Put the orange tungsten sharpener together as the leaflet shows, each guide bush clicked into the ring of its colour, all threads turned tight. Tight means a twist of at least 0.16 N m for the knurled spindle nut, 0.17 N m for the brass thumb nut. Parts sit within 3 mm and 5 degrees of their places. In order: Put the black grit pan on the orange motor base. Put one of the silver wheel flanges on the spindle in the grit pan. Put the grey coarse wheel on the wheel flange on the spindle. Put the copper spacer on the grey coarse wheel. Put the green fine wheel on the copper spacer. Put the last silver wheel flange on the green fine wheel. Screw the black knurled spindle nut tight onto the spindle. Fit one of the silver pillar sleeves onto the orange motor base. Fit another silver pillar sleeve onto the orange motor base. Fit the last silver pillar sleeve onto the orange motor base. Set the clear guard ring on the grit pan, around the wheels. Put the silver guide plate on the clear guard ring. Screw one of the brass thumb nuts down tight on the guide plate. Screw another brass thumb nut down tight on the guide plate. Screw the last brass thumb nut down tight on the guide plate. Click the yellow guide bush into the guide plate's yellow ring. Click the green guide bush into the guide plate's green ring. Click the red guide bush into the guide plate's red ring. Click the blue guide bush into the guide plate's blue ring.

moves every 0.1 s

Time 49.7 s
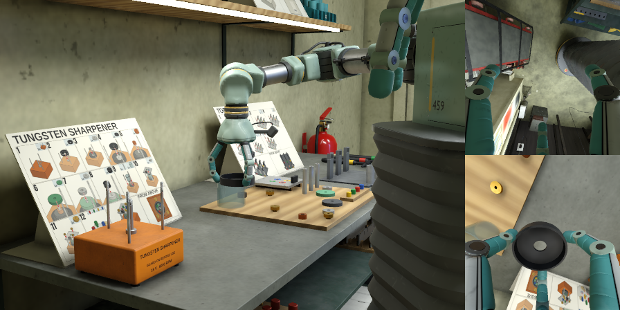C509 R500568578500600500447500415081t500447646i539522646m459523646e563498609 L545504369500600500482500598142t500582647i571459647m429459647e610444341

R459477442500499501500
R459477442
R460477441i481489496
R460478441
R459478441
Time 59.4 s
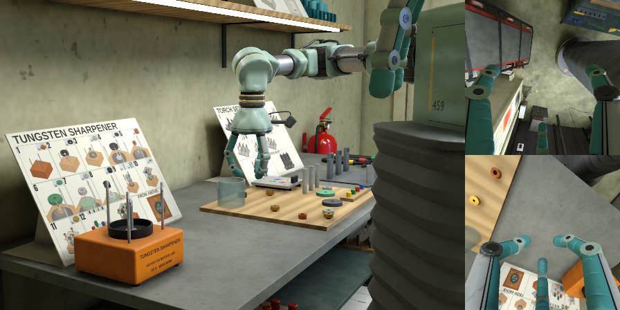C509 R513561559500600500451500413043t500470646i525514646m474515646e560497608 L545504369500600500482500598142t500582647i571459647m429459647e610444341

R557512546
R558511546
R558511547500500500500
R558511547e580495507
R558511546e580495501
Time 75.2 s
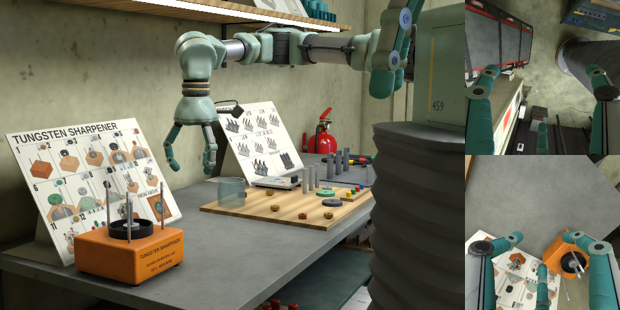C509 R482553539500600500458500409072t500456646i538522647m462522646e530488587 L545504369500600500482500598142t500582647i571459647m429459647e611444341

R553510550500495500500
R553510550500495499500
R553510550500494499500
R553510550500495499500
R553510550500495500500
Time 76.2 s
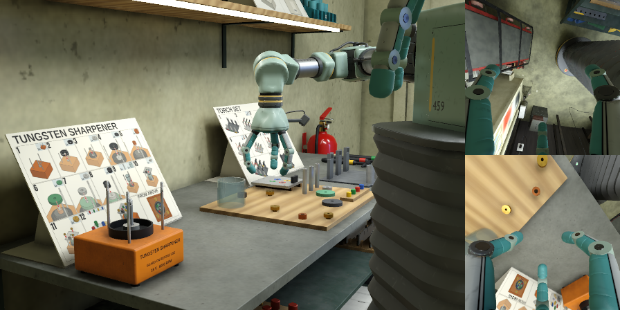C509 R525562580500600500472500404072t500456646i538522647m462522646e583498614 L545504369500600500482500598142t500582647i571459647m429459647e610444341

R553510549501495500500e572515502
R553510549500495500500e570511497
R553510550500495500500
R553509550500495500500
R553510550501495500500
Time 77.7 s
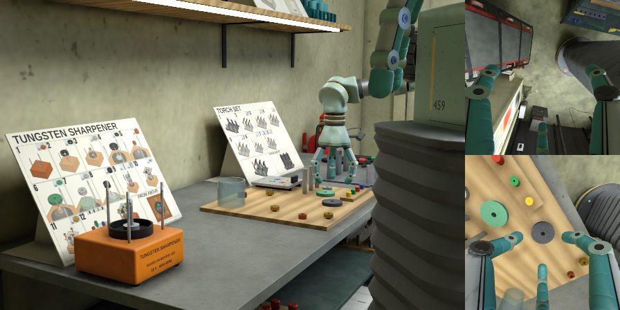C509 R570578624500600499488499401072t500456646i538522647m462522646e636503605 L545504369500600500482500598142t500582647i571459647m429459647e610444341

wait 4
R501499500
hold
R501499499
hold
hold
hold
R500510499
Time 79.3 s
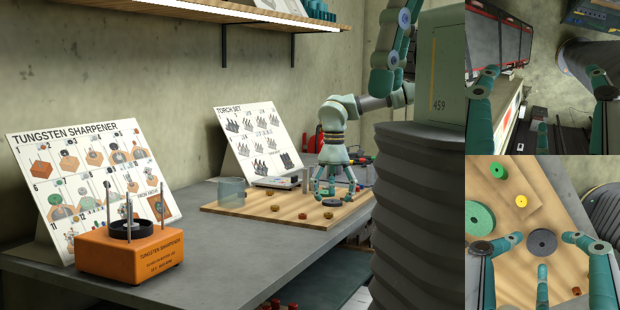C509 R570592623500600499488499401072t500456646i538522647m462522646e635510605 L545504369500600500482500598142t500582647i571459647m429459647e610444341

R501513500501500500500
hold
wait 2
Ri501500500
hold
Rt500508500i493496500m507496500
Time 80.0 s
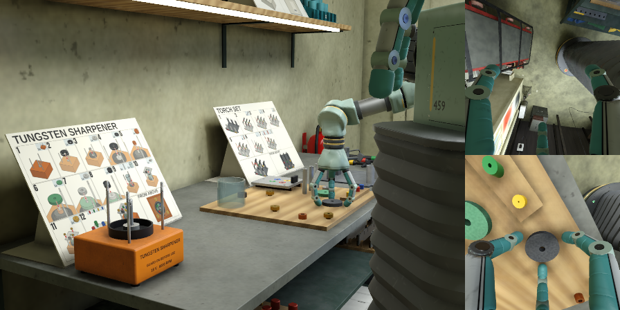C509 R570594624500600500488500401072t500456646i538522647m462522646e634512605 L545504369500600500482500598142t500582647i571459647m429459647e610444341

Rt500512500i490494500m510494500
Rt500511500i490494500m510494500
Rt500503499i496497499m504498499
R501500500t500505498i493496497m507496497
Rt500510497i487492495m513492495
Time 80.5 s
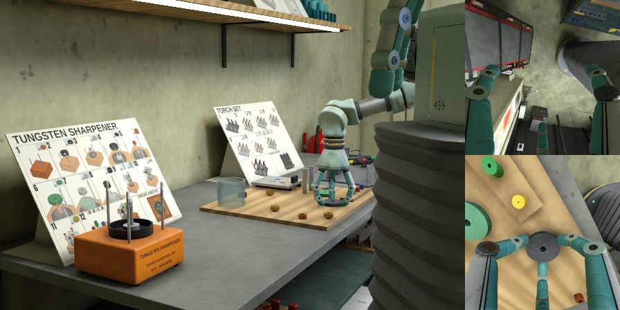C509 R570594624500600500488500401052t500466646i530517646m470517646e634512605 L545504369500600500482500598142t500582647i571459647m429459647e610444341

R501496500t500512497i485492495m515491495
R501491499
R501486499m514493496
R501484499
R501486500i486492495
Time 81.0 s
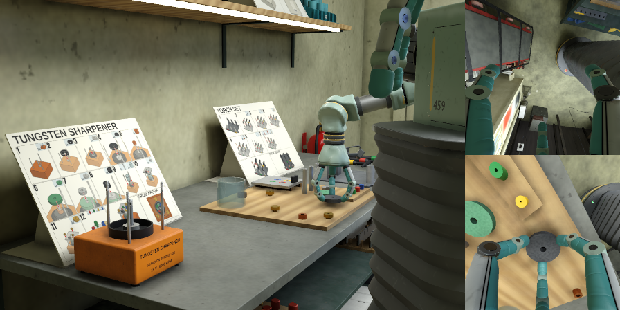C509 R570591624500600500488500401050t500468646i529517646m471516646e635510605 L545504369500600500482500598142t500582647i571459647m429459647e610444341

hold
hold
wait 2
R496492495500499500500
R490486488
R477481476500498500500
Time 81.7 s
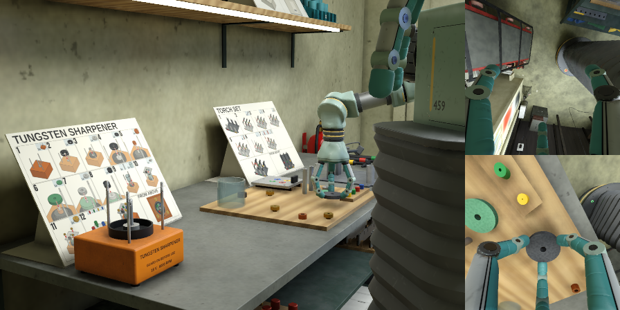C509 R569588623500600500488500401050t500468646i529517646m471516646e634509605 L545504369500600500482500598142t500582647i571459647m429459647e610444341

R466480466500497500500e475497511
R457481458e467501513
R453481454500496500500
R452481452500496500500
R452481452499496500500
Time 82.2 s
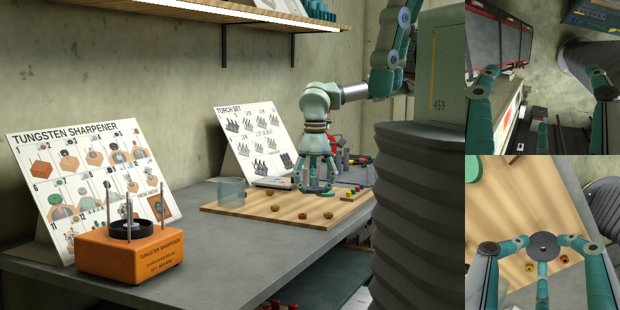C509 R553581607500600500493500400050t500468646i529517646m471516646e621507610 L545504369500600500482500598142t500582647i571459647m429459647e610444341

R452481452499496500500
R452481452499497500500e439496510
R452481451500496500500
R452481451500496501500
R451480452500496501500
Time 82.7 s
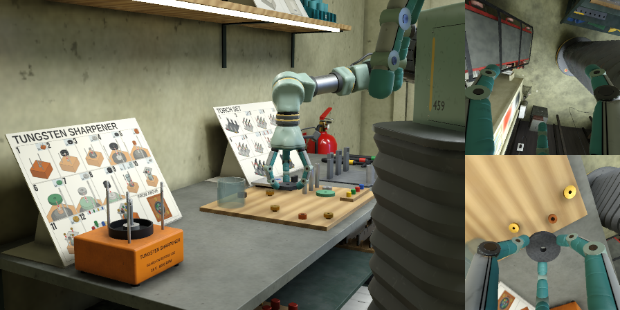C509 R532574587500600500498500400050t500468646i529517646m471516646e596505615 L545504369500600500482500598142t500582647i571459647m429459647e610444341

R452480452500496501500
R451480452500496500500
R452481452499496500500
R452481452499497500500
R452481452499497501500
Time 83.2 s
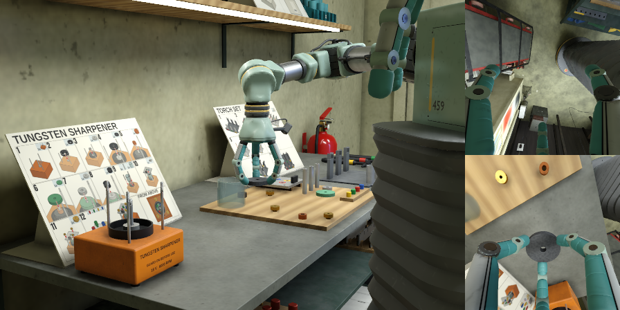C509 R512566568501600500503500400049t500468646i529517646m471516646e567495610 L545504369500600500482500598142t500582647i571459647m429459647e610444341

R452480451500496501500e433475469
R452480451500496500500e436474465
R452480452500496500500
R452481452500496500500
R452480452499496501500
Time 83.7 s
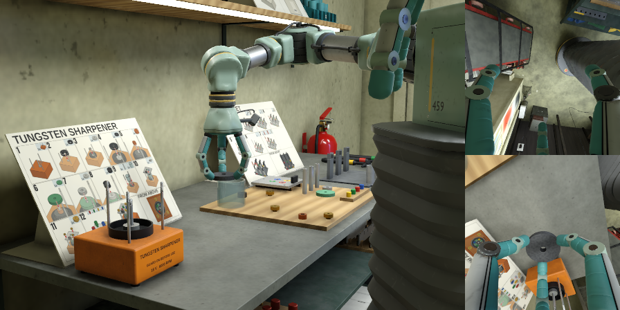C509 R492559549501600500509500400050t500468646i529517646m471516646e541486597 L545504369500600500482500598142t500582647i571459647m429459647e610444341

R452480452499496501500
R452481452499497501500
R452481452500496501500
R451482452
R452484452500496500500
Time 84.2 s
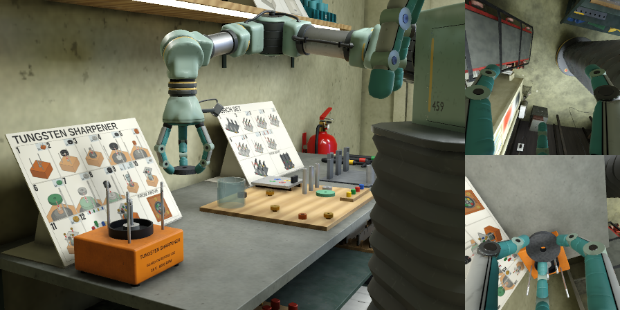C509 R472552529500600500514500401050t500468646i529517646m471516646e523481577 L545504369500600500482500598142t500582647i571459647m429459647e610444341

R451490452500496500500
R452496452500496501500
R457507457500496501500
R465517465
R477524477500498501500
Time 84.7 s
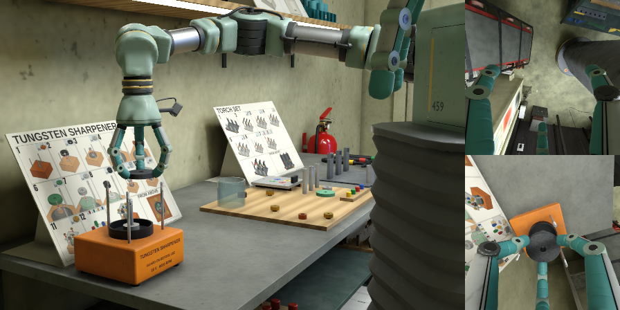C509 R453552510501600500519500402050t500468646i529517646m471516646e509482552 L545504368500600500482500598142t500582647i571459647m429459647e611444341

R488526488
R496519496
hold
R501502501
Ri487491495m514493495
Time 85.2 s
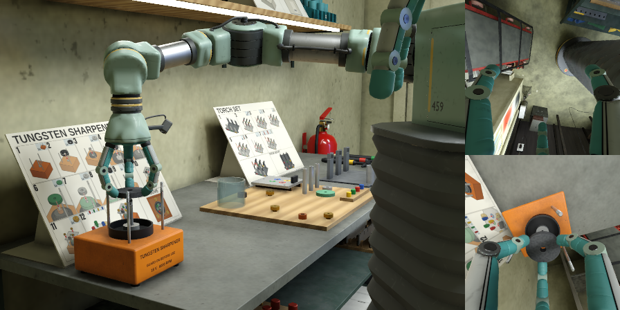C509 R449559507500600500520500402050t500468646i529517646m471516646e507487546 L545504369500600500482500598142t500582647i571459647m429459647e611445341

hold
hold
hold
hold
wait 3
R502498502
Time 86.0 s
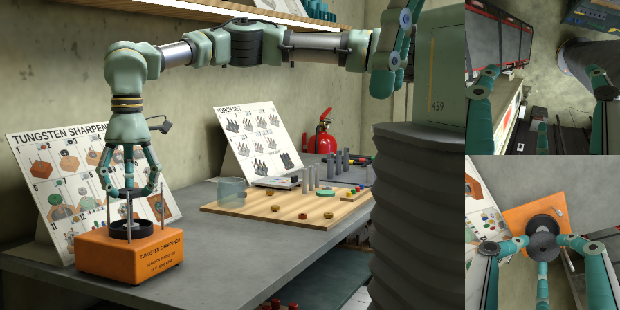C509 R449559507500600500520500402049t500468646i529516646m472516646e507488546 L545504368500600500482500598142t500582647i571459647m429459647e611445341

hold
Rt500511496i486493495
hold
hold
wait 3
R501500501
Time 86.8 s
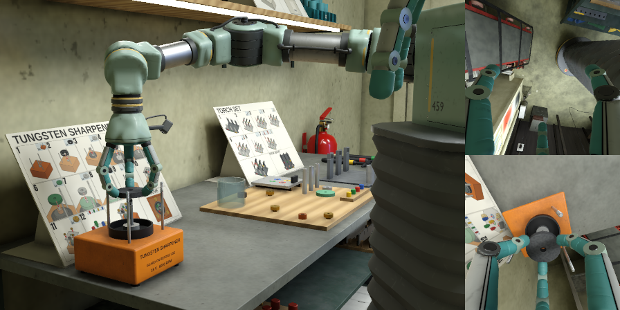C509 R449559507500600500520500402049t500468646i529517646m472516646e507487547 L545504368500600500482500598142t500582647i571459647m429459647e611445341

R500502502
R500504502
R500504501
R501504501
R502504500
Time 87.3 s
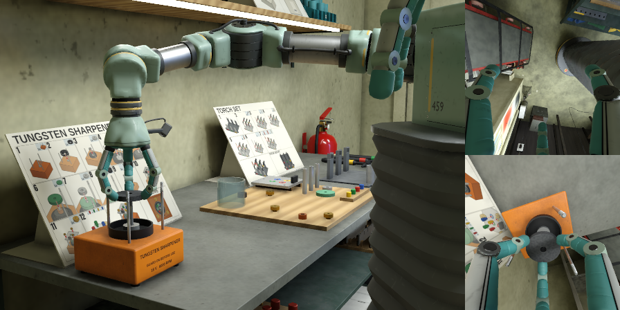C509 R449561508500600500520500402049t500468646i529517646m472516646e507489546 L545504368500600500482500598142t500582647i571459647m429459647e611445341

R502504501
R502504501
hold
hold
hold
hold
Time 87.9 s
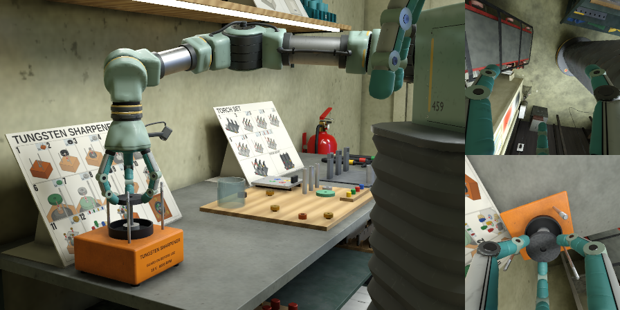C509 R449563508500600500520500402049t500468646i529517646m472516646e507490546 L545504368500600500482500598142t500582647i571459647m429459647e611445341

R501509501
R501519501
R502528501
R502529501
R501523501
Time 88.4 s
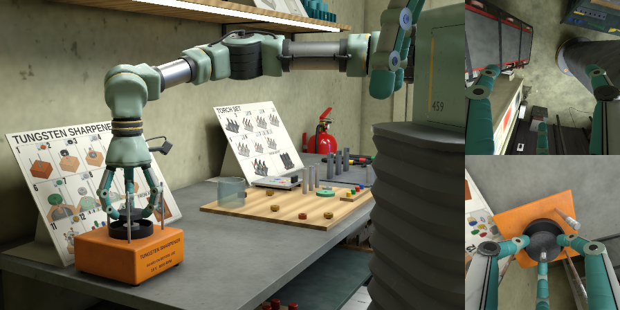C509 R449571508500600500520500402049t500468646i529517646m472517646e507494546 L545504368500600500482500598142t500582647i571459647m429459647e611445341

R501515501
R501507501
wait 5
Rt500507498i489494497m510494497
Rt500503499i496498499m503498499
Rt500499500i501500500m499500500
Rt500498500i502501500m498501500
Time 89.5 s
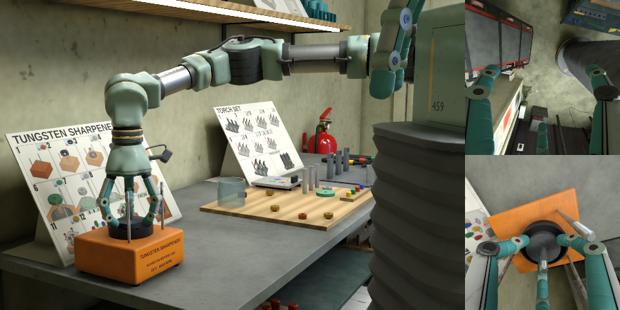C509 R449574508500600500520500402052t500467646i530517646m470517646e506497545 L545504368500600500482500598142t500582647i571459647m429459647e611445341

Rt500497500i503502500m498502500
Rt500496500i503502500m497502500
Rt500494500i504503500m496503500
Rt500494501m496502501
R502499501t500494501
Rt500494502i502501501m496502501
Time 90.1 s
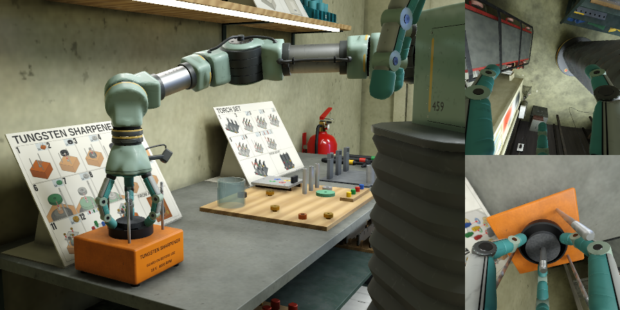C509 R449574507500600500520500402061t500462646i534520646m467519646e506497545 L545504368500600500482500598142t500582647i571459647m429459647e611445341

R501498502t500493501
R501487502t500493501i503501501m496503501
R502473502t500492501m495503501
R504453503t500499500i501500500m497502500
R508441506t500505500i496498500m504498500
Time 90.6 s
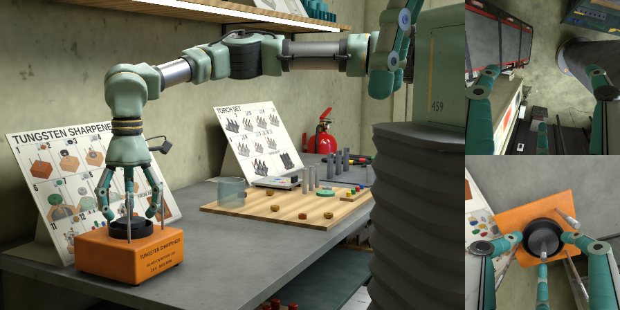C509 R449568508500600500520500402071t500455647i537521647m462522647e507493546 L545504368500600500482500598142t500582647i571459647m429459647e611445341

R517441514t500512500i489494500m511494500
R527450522t500512500
R538469531500501499500t500513500i489494500m511493500
R545485538t500504499i496498499m504497499e524486551
R550499543500502499500t500508498i491494497m510494497e529494556
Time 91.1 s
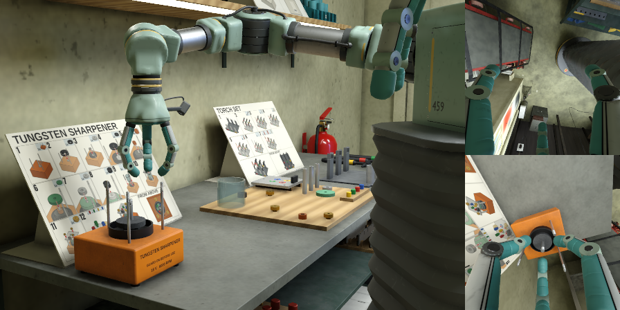C509 R459550516500600500519500402042t500471647i524514647m475514647e514481561 L545504368500600500482500598142t500582647i571459647m429459647e611445341

R554507546t500502499i498499499m503499499e534501559
R556512547t500507499i493496498m508496498e537504557
R558514547500501500500t500501501i501501501m499501501
R558514547500501500500t500502499i497498499m503498499
R558515547t500498501i503502502m497501502
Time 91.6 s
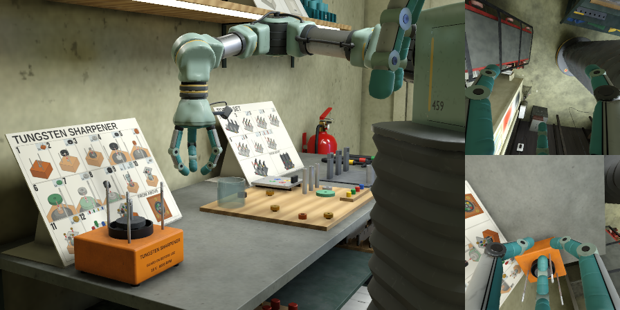C509 R481555535499600500518500402031t500476646i520511645m480512646e530482585 L545504369500600500482500598142t500582647i571459647m429459647e611444341

R557514547500502499500
R557515547t500499501
R557514547m499501500
R557514546500501500500
R557514546
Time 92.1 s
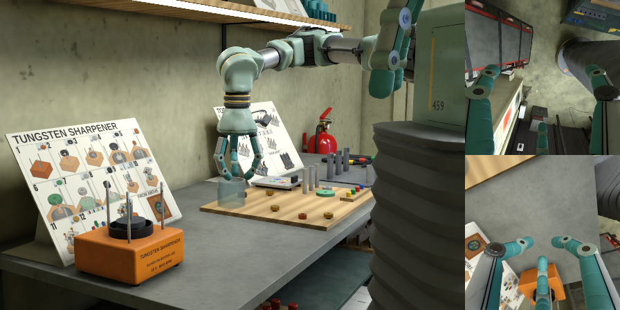C509 R504561554500600500516500401034t500475646i522513647m478512647e553489604 L545504369500600500482500598142t500582647i571459647m429459647e610444341

R557514546500501500500
R557514547500501499500
R557514547500502499500
R557515547e579531511
R557515546e581529505
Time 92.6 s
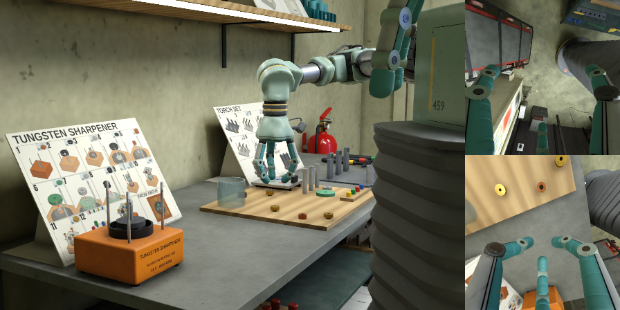C509 R527567573500600499514500401034t500475646i522513647m478513647e584501614 L545504369500600500482500598142t500582647i571459647m429459647e610444341

R553516542501501500500e575525499
R547517537e564517495
R534521527
R521523517
R510518507
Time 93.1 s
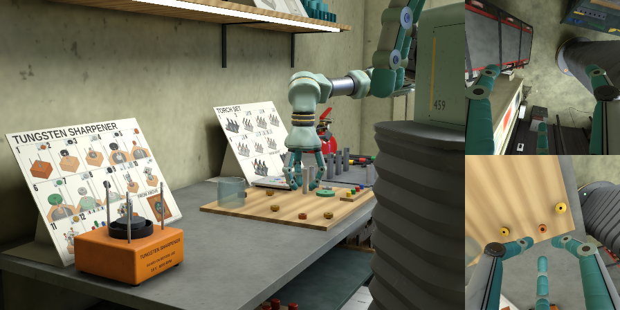C509 R544575587500600500513500401034t500475646i522513647m478513647e609509613 L546504369500600500482500598142t500582647i571459647m429459647e610444341

R504510503
hold
R501500500500501500500
hold
hold
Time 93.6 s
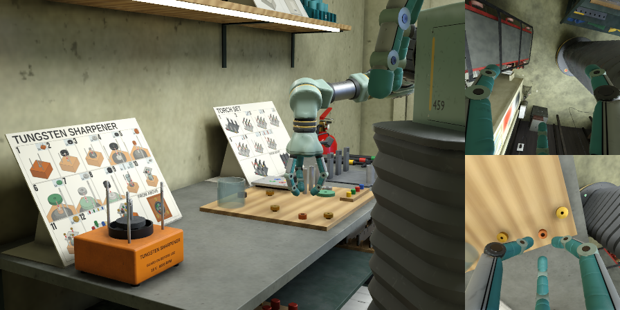C509 R545578588500600500512500401034t500475646i522513647m478513647e610509613 L545504369500600500482500598142t500582647i571459647m429459647e610444341

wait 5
R501498499
hold
hold
R500510499
R500522499
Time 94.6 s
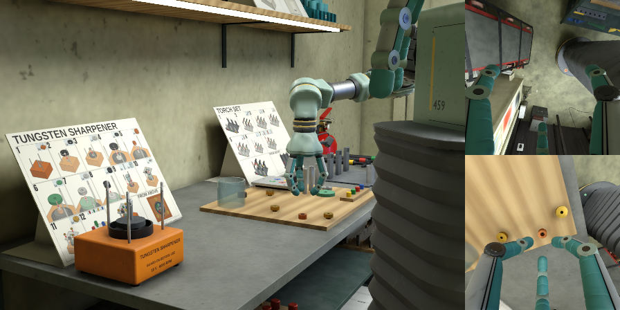C509 R545578588500600500512500401034t500475646i522513647m478513647e610509613 L545504369500600500482500598142t500582647i571459647m429459647e610444341

R500535499
R501539499e486495503
R501534499e484493503
R502525499e486491503
R501513499
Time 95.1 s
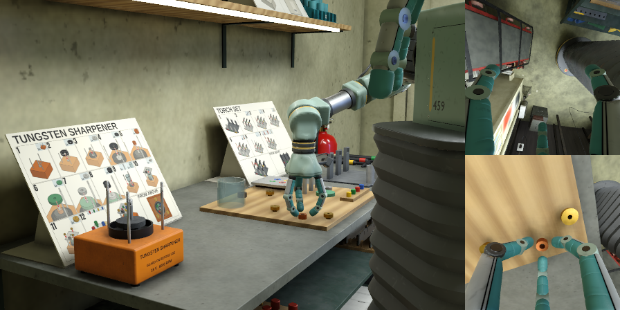C509 R545592587500600500512500401035t500475646i522513647m478513647e605508614 L545504369500600500482500598142t500582647i571459647m429459647e610444341

hold
hold
hold
Rt500504500i496497500m503498500
R501499500t500512500i489494500m510494500
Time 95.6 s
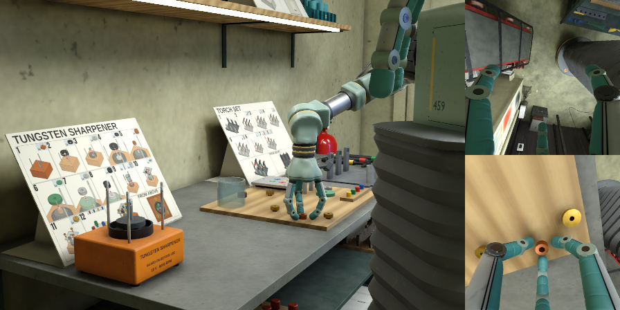C509 R545594587500600500512500401031t500477646i520512647m479512647e604508614 L545504369500600500482500598142t500582647i571459647m429459647e610444341

Rt500509500i492495500m508495500
Rt500504499i494496498m506497498
Rt500508496i489493494m511494494
Rt500513494i483490490m516491491
R501498500t500513494
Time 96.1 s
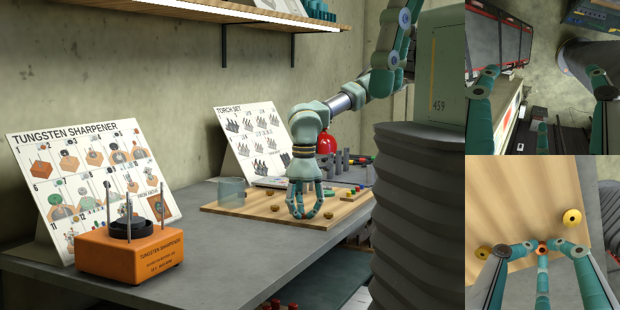C509 R545594587500600500512500401016t500484646i513508646m486508646e604508614 L545504369500600500482500598142t500582647i571459647m429459647e610444341

R501493500m514491492
R501488500e501493501
R501485499i485491491e501492501
R501485499e499490501
R501489499
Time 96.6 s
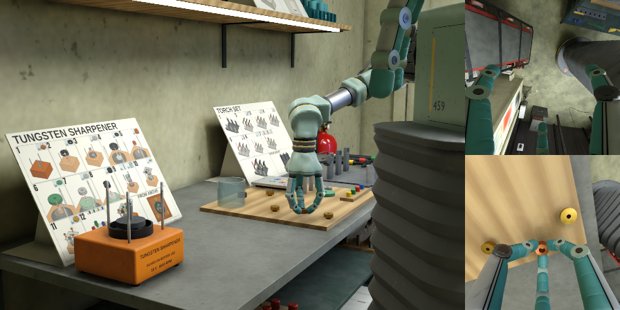C509 R545590587500600500512500401015t500484646i513508646m486508646e604506614 L545504369500600500482500598142t500582647i571459647m429459647e610444341

R501493500
hold
hold
hold
R496492495
R489485489
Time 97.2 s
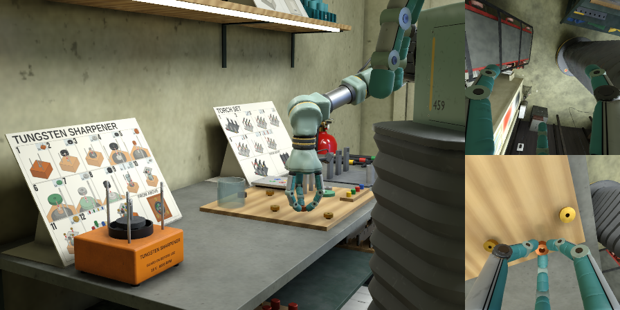C509 R545589587500600500512500401015t500484646i513508646m486508646e605505614 L545504369500600500482500598142t500582647i571459647m429459647e610444341

R476478478500499500500
R464477469i486491492m513490492
R456476462500498500500
R452476458
R450476457
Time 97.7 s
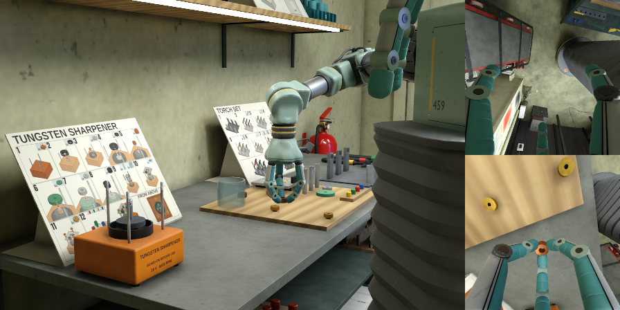C509 R528579574500600500514500401015t500484646i513508646m486508646e586501614 L545504369500600500482500598142t500582647i571459647m429459647e610444341

R451476457499499500500
R451475457
R451475457500499500500
R451475457500499500500e433479471
R451476456e436477467
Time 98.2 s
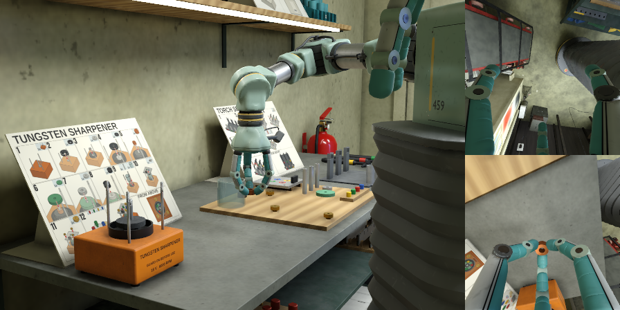C509 R508570557501600500515500401015t500484646i513508646m486508646e558494607 L545504369500600500482500598142t500582647i571459647m429459647e610444341

R450475456500498501500
R450476457
R451475457
R451475457499499501500
R451475457i487490492
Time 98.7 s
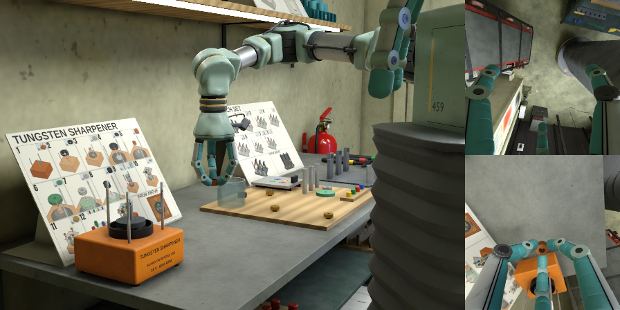C509 R487561539500600500517500401015t500484646i513508646m486508646e535486592 L545504369500600500482500598142t500582647i571459647m429459647e610445341

R451476457
R451476457500499500500
R451476457
R454478459500498500500
R457481463
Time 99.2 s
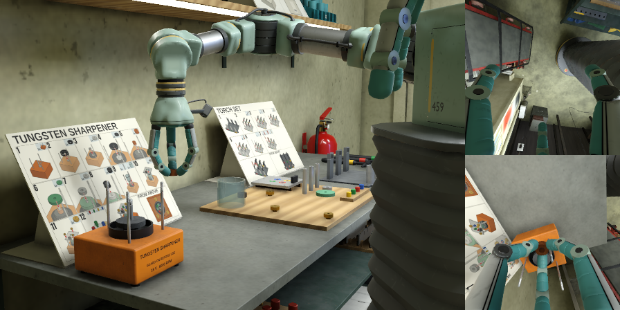C509 R467552522501600500518500402015t500484646i514507646m486508646e519481571 L545504368500600500482500598142t500582647i571459647m429459647e611445341

R463489467
R466498471500499501500
R468509472
R468516473
R475522479
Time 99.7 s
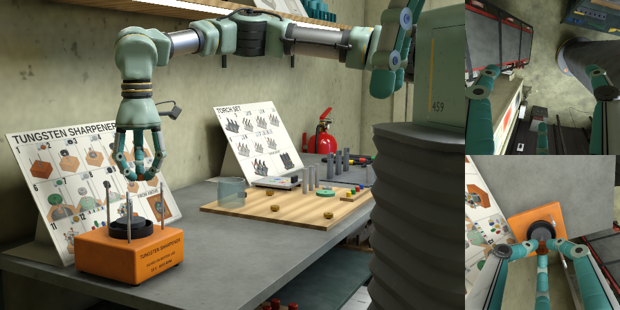C509 R452553509501600500520500402015t500484646i514507646m486508646e510482553 L545504368500600500482500598142t500582647i571459647m429459647e611445341

R484524486m512490493
R494518494
R499509499
hold
hold
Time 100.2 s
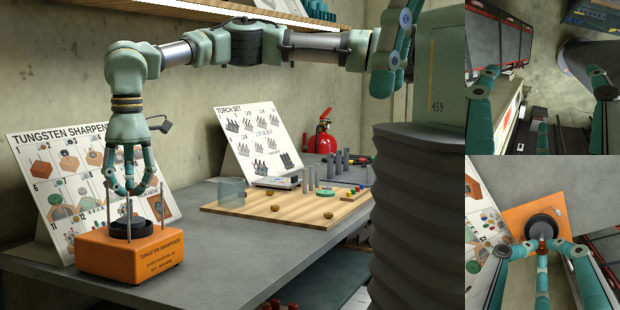C509 R449559507500600500520500402016t500484646i513507646m486507646e507487546 L545504368500600500482500598142t500582647i571459647m429459647e611445341

hold
hold
hold
hold
Rt500513493
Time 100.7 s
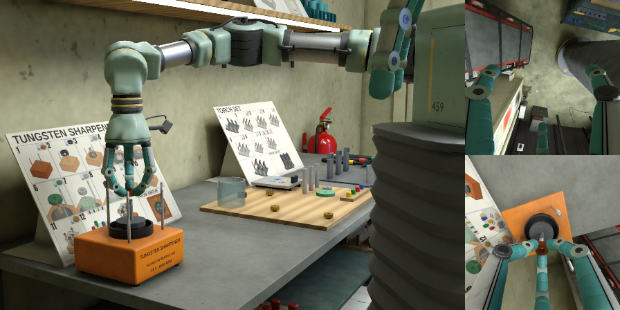C509 R449559507500600500520500402016t500484646i513507646m486507646e507487546 L545504368500600500482500598142t500582647i571459647m429459647e611445341

R502499502
hold
R502499502
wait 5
R502500501
R501501502
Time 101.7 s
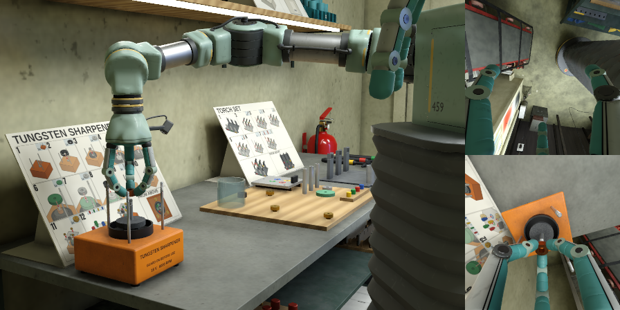C509 R449559507500600500520500402016t500484646i513507646m486507646e507487547 L545504368500600500482500598142t500582647i571459647m429459647e611445341

R501503502
R501504501
R502504501
R502504500
R502504501
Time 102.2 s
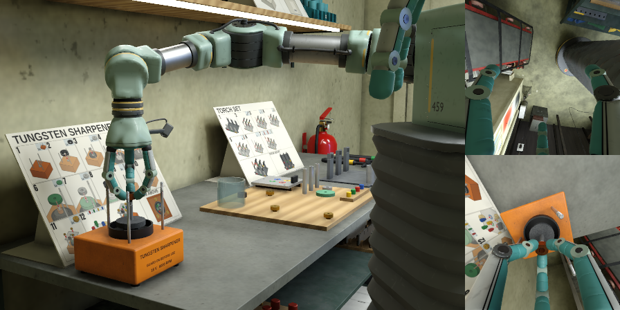C509 R450561507500600500520500402016t500484646i513507646m486507646e507489547 L545504368500600500482500598142t500582647i571459647m429459647e611445341

R501504501
hold
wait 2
R502499501
hold
hold
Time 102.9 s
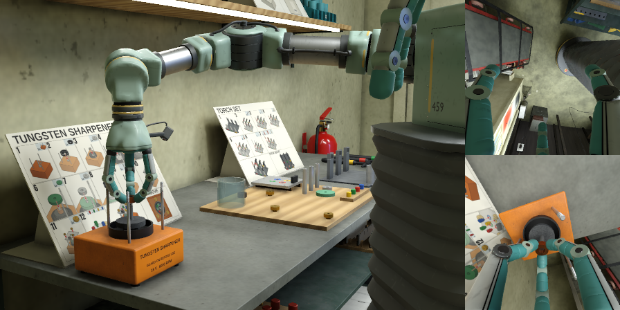C509 R449563507500600500520500402016t500484646i513507646m485507646e507489547 L545504368500600500482500598142t500582647i571459647m429459647e611445341

R501507501
R501516501
R502522501
R502522501
R502517501
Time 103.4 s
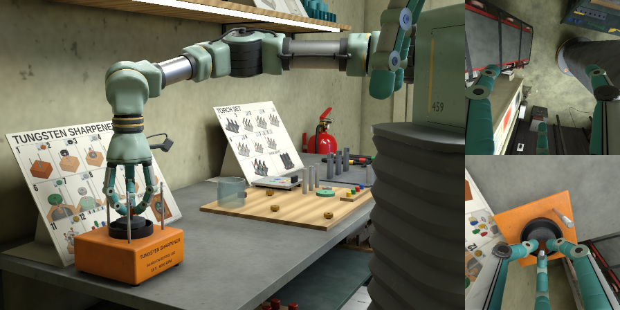C509 R449569507500600500520500402016t500484646i513507646m485507646e507493546 L545504368500600500482500598142t500582647i571459647m429459647e611445341

R502511501
R502505501
Ri488490492m514490492
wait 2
Rt500507497i494495497m507495497
Rt500501500i500500501m501500500
